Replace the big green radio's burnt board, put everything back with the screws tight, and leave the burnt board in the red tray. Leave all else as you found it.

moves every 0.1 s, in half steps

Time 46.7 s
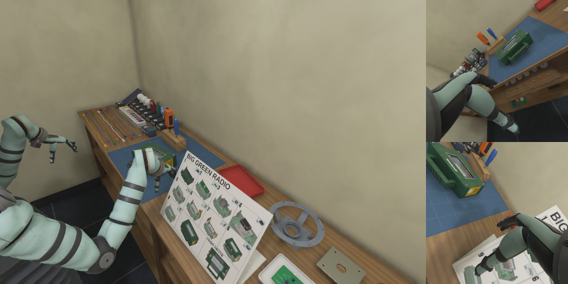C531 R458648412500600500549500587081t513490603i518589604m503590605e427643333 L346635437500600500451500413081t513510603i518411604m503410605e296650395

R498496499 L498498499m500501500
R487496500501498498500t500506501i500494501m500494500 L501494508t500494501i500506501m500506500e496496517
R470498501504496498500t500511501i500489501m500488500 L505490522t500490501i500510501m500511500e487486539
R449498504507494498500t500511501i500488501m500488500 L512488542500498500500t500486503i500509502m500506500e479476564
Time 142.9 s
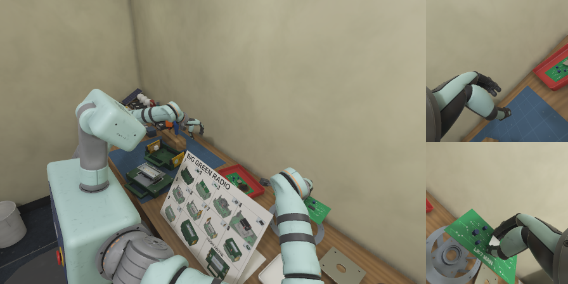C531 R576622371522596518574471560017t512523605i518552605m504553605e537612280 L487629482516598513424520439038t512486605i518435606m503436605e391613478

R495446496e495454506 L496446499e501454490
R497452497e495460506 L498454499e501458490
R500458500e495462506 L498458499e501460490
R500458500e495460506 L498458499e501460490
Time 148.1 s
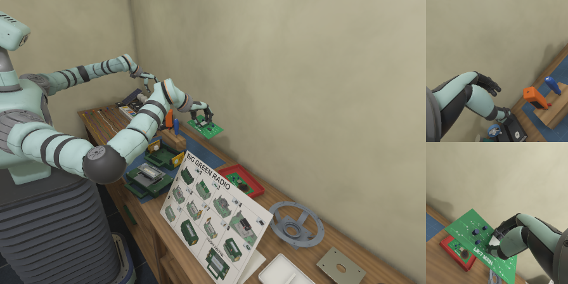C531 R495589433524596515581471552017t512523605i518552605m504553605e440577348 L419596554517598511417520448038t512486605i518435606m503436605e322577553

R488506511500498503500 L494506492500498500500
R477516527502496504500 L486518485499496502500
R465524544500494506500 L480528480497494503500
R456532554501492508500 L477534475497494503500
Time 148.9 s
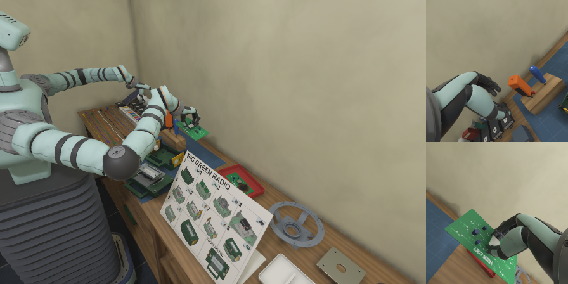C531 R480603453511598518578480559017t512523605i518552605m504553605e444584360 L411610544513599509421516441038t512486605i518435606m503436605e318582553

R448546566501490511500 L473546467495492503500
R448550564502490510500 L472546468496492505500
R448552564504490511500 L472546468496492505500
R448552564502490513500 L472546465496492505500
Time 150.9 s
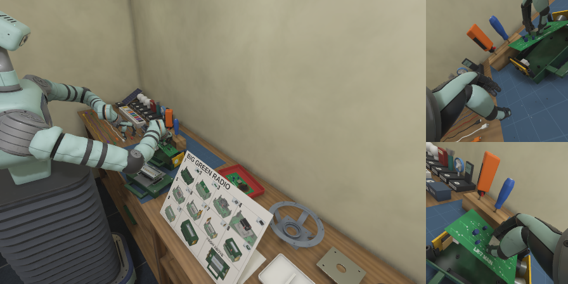C531 R439658506472593522562500578017t512523605i518552605m504553605e431616404 L388654515500600500439500421038t512486605i518435606m503436605e318606547

L498498499
R498496499
R498500499
R498518499500500503500 L500496497
R500536500502500504500
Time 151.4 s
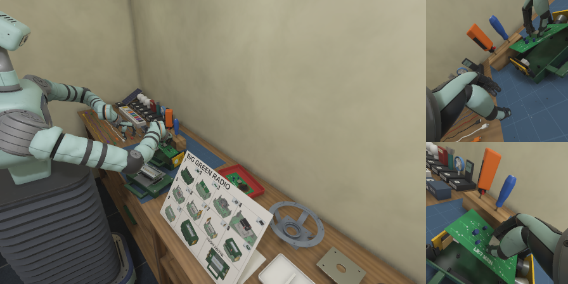C531 R439661506470593522562501578017t512523605i518552605m504553605e430617404 L388654515500600500439500421038t512486605i518435606m503436605e318606547

R501542498503502505500
R505540494
R510530488500500497500
R513520485495500493500
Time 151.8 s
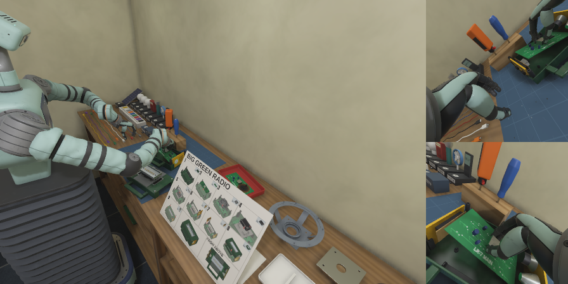C531 R441670505470593523562501578017t512523605i518552605m504553605e428620404 L388654515500600500439500421038t512486605i518435606m503436605e318606547

R509514489490500487500
R504512495486500480500t504521493
R498510499484500479500
R496508499484500479500
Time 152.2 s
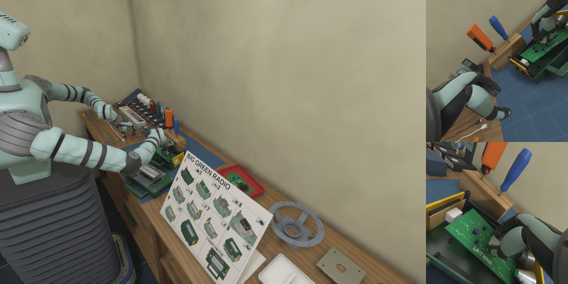C531 R442673504483598512562501578017t513523605i518552605m504553605e427620407 L388654515500600500439500421038t512486605i518435606m503436605e318606547

R494508500483500477500
R492508503483500477500
R490504505487500484500
R488498508493500489500
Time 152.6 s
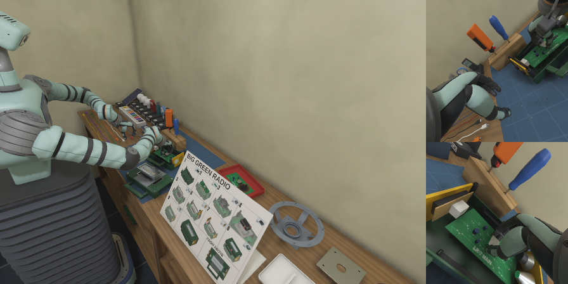C531 R441676505496600502563501578017t513523605i518552605m504552605e424619412 L388654515500600500439500421038t512486605i518435606m503436605e318606547

R488498505497500495500
R489498504497500497500
R493500502
Rt501521493
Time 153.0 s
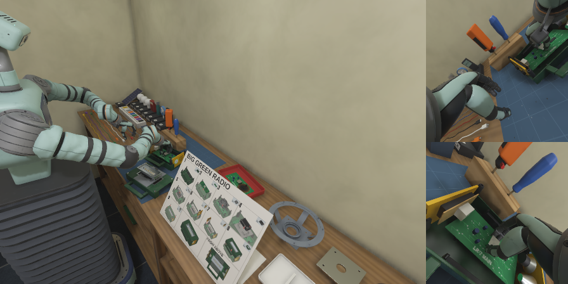C531 R439676506499600500563501578017t513523605i518552605m504552605e422619414 L388654515500600500439500421038t512486605i518435606m503436605e318606547

hold
R500498497
hold
hold
hold
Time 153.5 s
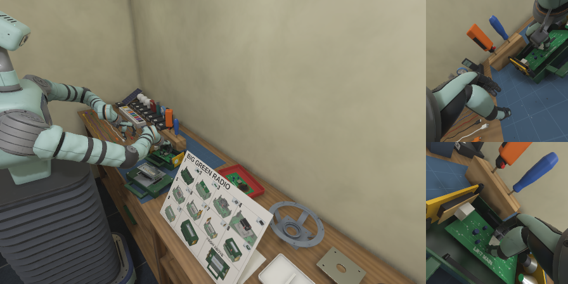C531 R439676506499600500563501578017t512523605i518552605m504553605e422619415 L388654515500600500439500421038t512486605i518435606m503436605e318606547

R498498496500496500500
R498500493502494501500
hold
hold
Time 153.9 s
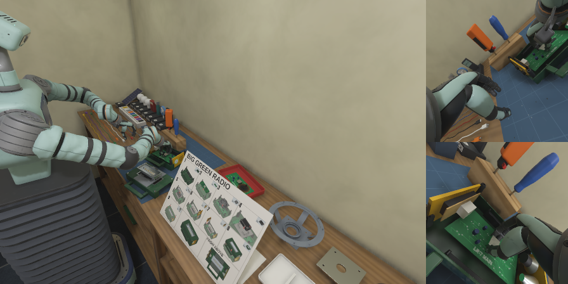C531 R439677506499600500560501580017t512523605i518552605m504553605e423619414 L388654515500600500439500421038t512486605i518435606m503436605e318606547

R500500497
R500502497
R500502497
hold
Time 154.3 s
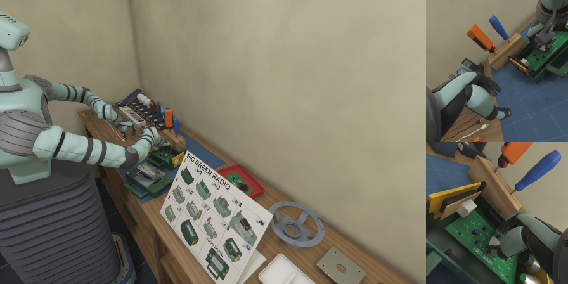C531 R439678506499600500561501580017t512523605i518552605m504553605e422620414 L388654515500600500439500421038t512486605i518435606m503436605e318606547

hold
hold
R500500497
R500502497
R497502497
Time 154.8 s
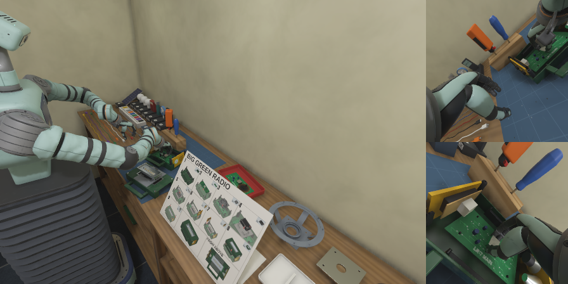C531 R439679506499600500561501580017t512523605i518552605m504553605e422620414 L388654515500600500439500421038t512486605i518435606m503436605e318606547

R497502497
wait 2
R500502497t501511497i500493498m500497499
R500504497t500499500i500499500m500499500
R500502497i500501500m500501500
Rt500499500i500502500m500502500
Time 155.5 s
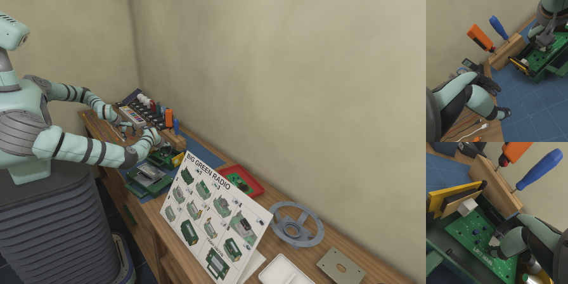C531 R439679506499600501561500580020t512521605i518553605m504554605e422620414 L387654515500600500439500421038t512486605i518435606m503436605e318606547

R498500496t500499500i500503500m500503500
R498496496t500498500i500504500m500503500
R500486497t500492500i500511500m500508500
R500470497i500512500m500508500e513486498
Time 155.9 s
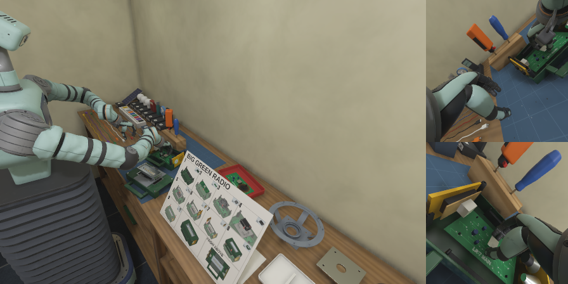C531 R439678506499600500561501580026t512519605i518558605m504558605e422620414 L388654515500600500439500421038t512486605i518435606m503436605e318606547

R498448499t501496500i500507500
R498436496i500501500
R498438496
R500448497
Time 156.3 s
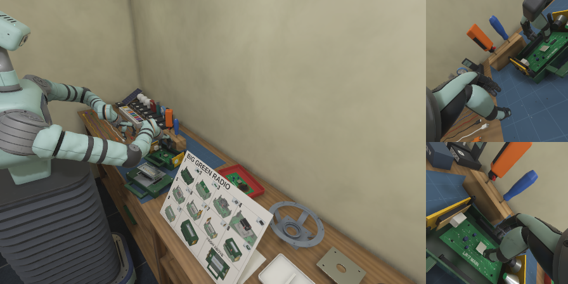C531 R439665506499600501561500580037t513515605i518564606m503564605e426616412 L388654515500600500439500421038t512486605i518435606m503436605e318606547

R498464499
R498480499
R500490497
R500494497
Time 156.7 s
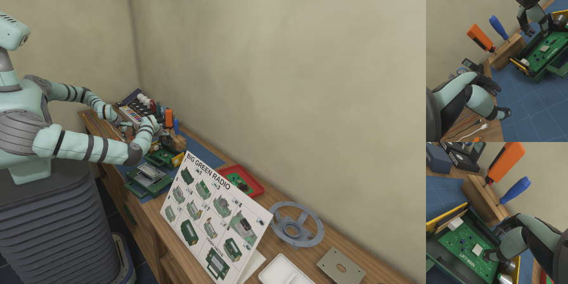C531 R439661506499600500561501580037t513515605i518564606m503564605e427614412 L388654515500600500439500421038t512486605i518435606m503436605e318606547

hold
hold
R496494483501504498500t500498500i500502500m500502500
R493488468503510497500t500492500i500508500m500508500
R491484455504514495500t500487500i500513500m500513500
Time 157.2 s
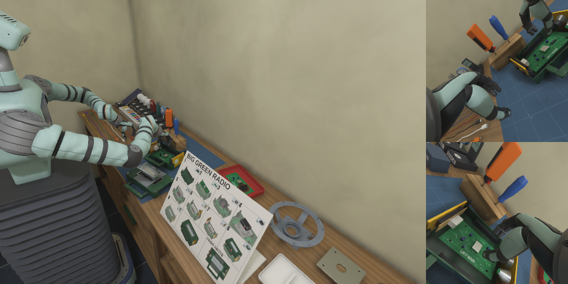C531 R439660503500600501563499577041t513512605i518566606m503566605e428615409 L388654515500600500439500421038t512486605i518435606m503436605e318606547

R487482444507518495500t500483500i500517500m500516500
R487480436507518495500t500482499i500516499m500518500e510520445
R486482430505518494500t500487498i500513498m500514499e508518444
R483486428504516495500m500508499
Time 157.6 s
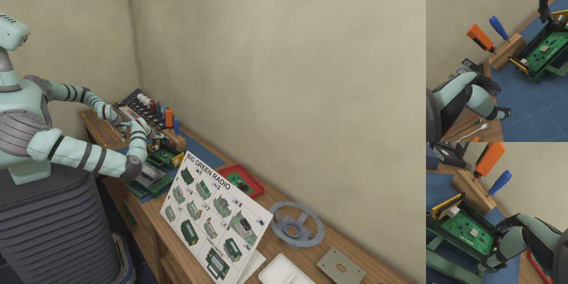C531 R436657490505600506573492568081t513492604i518586605m503587605e430620397 L388654515500600500439500421038t512486605i518435606m503436605e318606547

R483490428503512497500m500503500
R486496427
R486500427t500499500
R484502426
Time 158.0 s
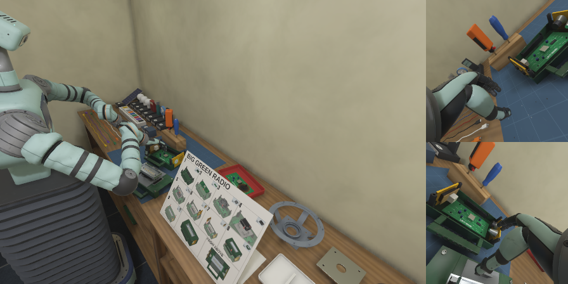C531 R433656476507599508576490564081t513490603i518589604m503590605e430624383 L388654515500600500439500421038t512486605i518435606m503436605e318606547

R483502428
R485502432e500498439
R488504440e499494446
R491512458e496500462
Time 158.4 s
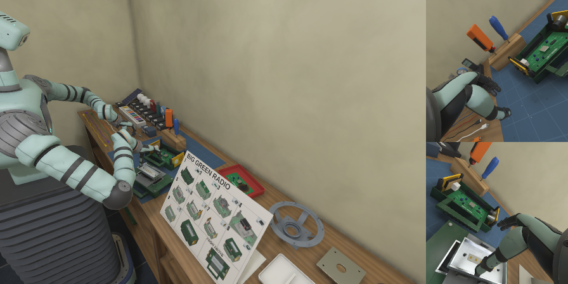C531 R430657460507599508576490564081t513489603i518589604m503590605e429624370 L388654515500600500439500421038t512486605i518435606m503436605e318606547

R495518478e494504479
R497516492e497504492
R498506499e498502499
R498502499
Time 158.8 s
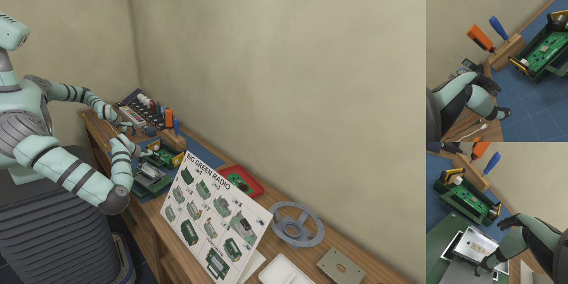C531 R429660457506600507576490564081t513489603i518589604m503590605e428625367 L388654515500600500439500421038t512486605i518435606m503436605e318606547

hold
hold
hold
R496508502500502497500
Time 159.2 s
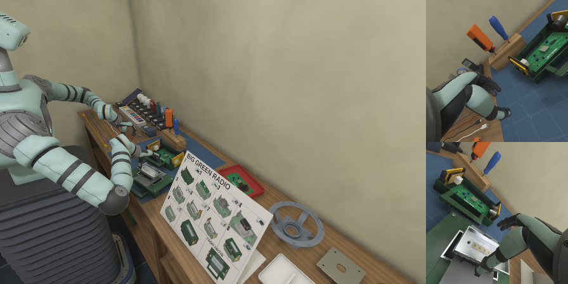C531 R429660457507600507576490564081t513489603i518589604m503590605e428625367 L388654515500600500439500421038t512486605i518435606m503436605e318606547

R493524502
R494538500500500497500
R497544500
R497536500e496506499
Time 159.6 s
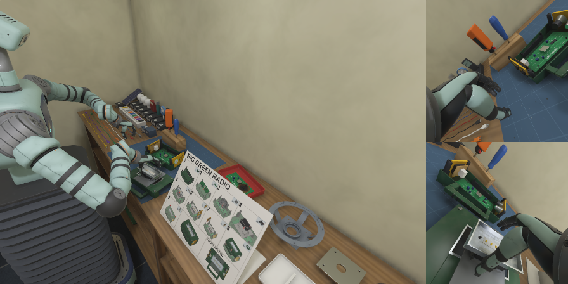C531 R429669458508599507577489564081t513489603i518589604m503590605e425629367 L388654515500600500439500421038t512486605i518435606m503436605e318606547

R498520499
R498506499
R498500499
hold
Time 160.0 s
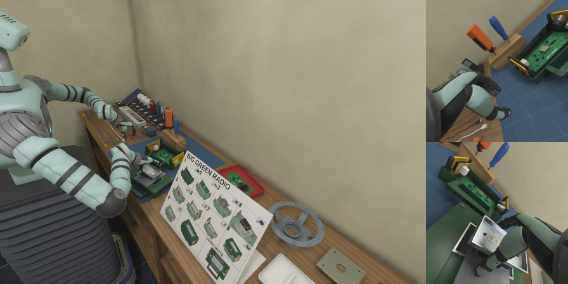C531 R429671458508599507576489564081t513489603i518589604m503590605e425629367 L388654515500600500439500421038t512486605i518435606m503436605e318606547

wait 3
R500498500
hold
Rt500501500
hold
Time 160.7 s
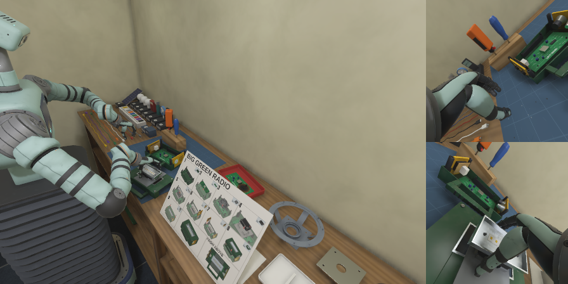C531 R429671458508599507576489564081t513489603i518589604m503590605e425629367 L388654515500600500439500421038t512486605i518435606m503436605e318606547

hold
Ri500491501m500495500
hold
Ri500492501
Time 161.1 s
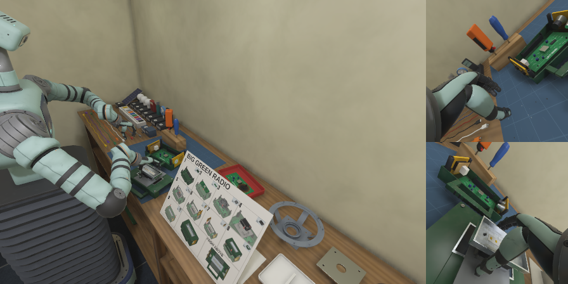C531 R429671458508599507577489564081t513489603i518581605m503586605e425629367 L388654515500600500439500421038t512486605i518435606m503436605e318606547

Ri500494500m500495500
Ri500499500
Rm500495500
Rt500502501i500498500m500501500
Rt500516503i500491501m500497500
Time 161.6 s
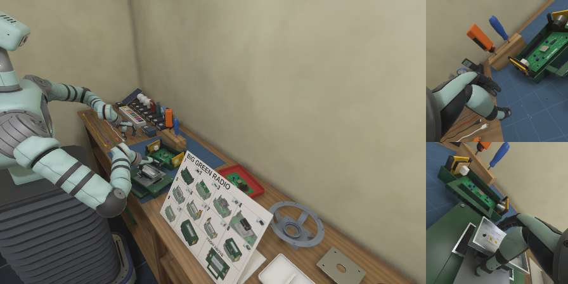C531 R429671458508599507576489564079t513490603i518579605m503583605e425629367 L388654515500600500439500421038t512486605i518435606m503436605e318606547

Rt501527503i500484500m500493500
Rt501534502i499480500m500489500
Rt501529500i499479499m500488499
Ri499478499
Rt502527500
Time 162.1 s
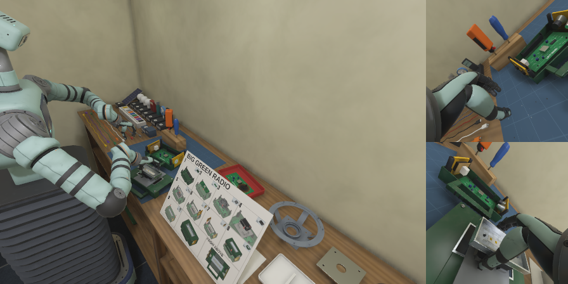C531 R429671458508599506576490564070t512497605i518577605m503581605e425629367 L388654515500600500439500421038t512486605i518435606m503436605e318606547

hold
hold
R500488497501502498500
R498474499
R499454504
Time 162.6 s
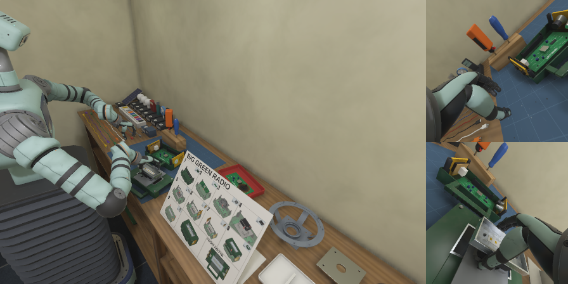C531 R429670458508599507577490563070t513497605i518577605m503581605e426629367 L388654515500600500439500421038t512486605i518435606m503436605e318606547

R501442514500502500500
R509452545e514490551
R514470575e513490580
R517482591e507490590
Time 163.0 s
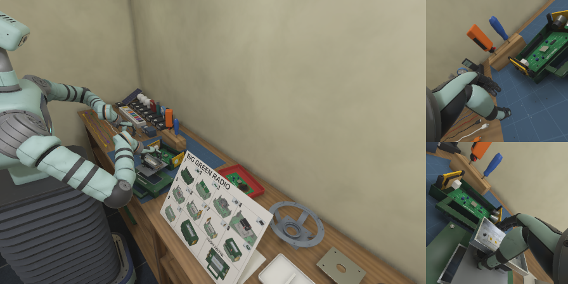C531 R431660467508599507578490562070t513497605i518577605m503581605e428627377 L388654515500600500439500421038t512486605i518435606m503436605e318606547

R514488594e501488591
R516490592501500498500e498482588
R516490592e494478587
R517488591e491472587
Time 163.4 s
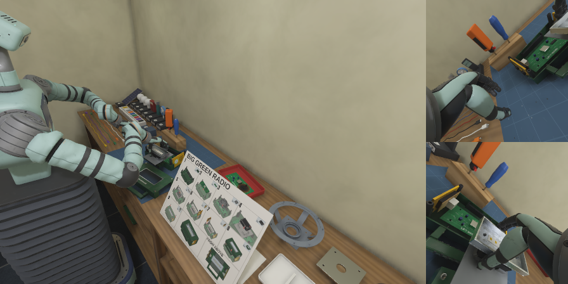C531 R434659486508600506578490562069t513497605i518577605m503581605e428623397 L388654515500600500439500421038t512486605i518435606m503436605e318606547

R517490591e487468586
R517496585e481468581
R513506574e477472570
R508522543
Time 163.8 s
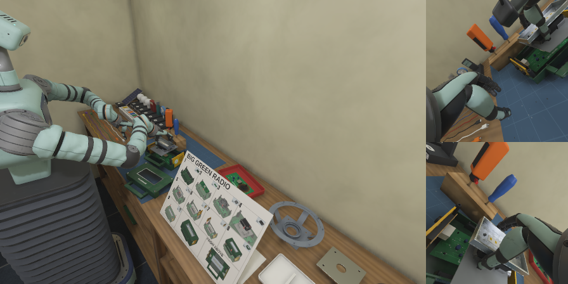C531 R439660507508600506578490562069t513497605i518577605m503581605e423617415 L388654515500600500439500421038t512486605i518435606m503436605e318606547

R502534513
R501526498t499526500m501489500
R501510496
R498502496
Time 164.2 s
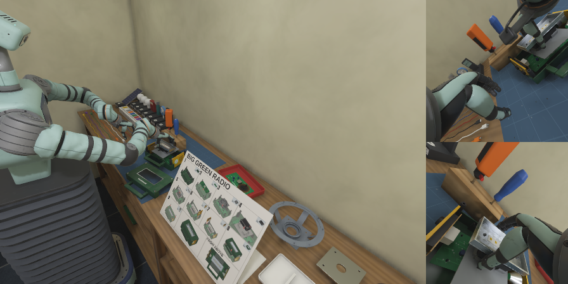C531 R439665509508599507578490562069t513497605i518577605m504581605e421618417 L388654515500600500439500421038t512486605i518435606m503436605e318606547

hold
hold
hold
hold
